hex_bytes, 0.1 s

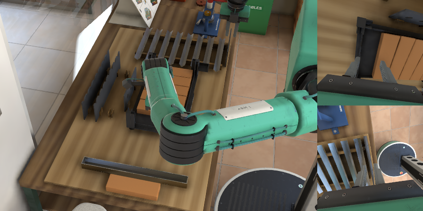R 311 1000 1426, 0 100 0, 98 0 -20, 20. L 14 1031 1007, 3 99 14, 21 -15 97, 54. Base. Camera 1121, 1 71 71, 100 -2 0

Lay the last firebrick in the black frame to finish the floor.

800800800800800800D278106C67F282E8047FF835800800800
